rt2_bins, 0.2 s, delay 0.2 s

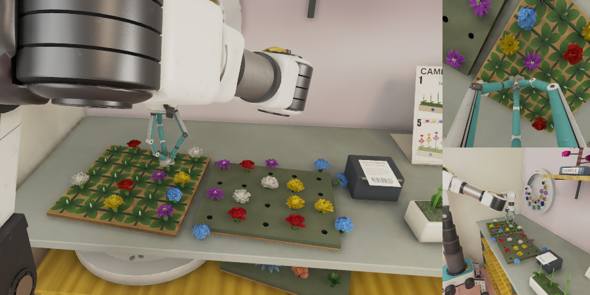R 575 -105 69, 0 0 -100, 4 100 0, 12, tips 0 -13 199, 10 5 198, -11 6 199. Base. Camera -250 -329 604, 85 7 -52, 9 -100 1

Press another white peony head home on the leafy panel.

0 128 127 133 128 128 128 248 128 124 129 130 130 129 124 130 129 128 128 128
